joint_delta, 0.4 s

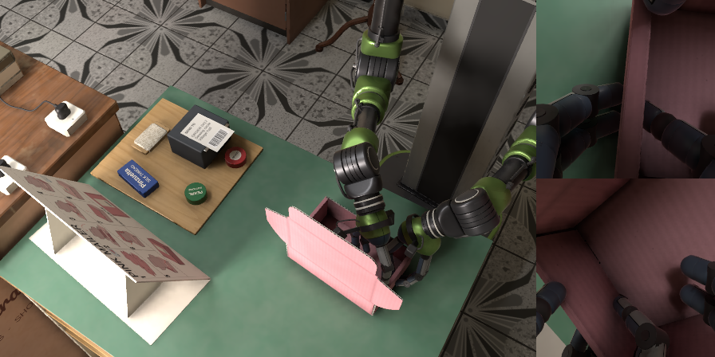R joints -24 8 100 34 -59 138, 545 71 868, 20 25 -95, -46 -83 -32, 84, tips 0 -53 145, 12 48 147, -12 48 146. L joints -5 -9 112 39 -71 82, 517 125 826, 53 2 -85, 2 -100 0, 3, tips 0 12 143, 12 -8 145, -12 -9 145. Torso joints 610. Base. Camera 1061 255 1989, -41 -37 -83, -63 78 -4

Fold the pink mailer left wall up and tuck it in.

R495508456480507502485t500515502i500500500m500500500 L501502503501496502497t500492498i500508497m500507497 B500500500
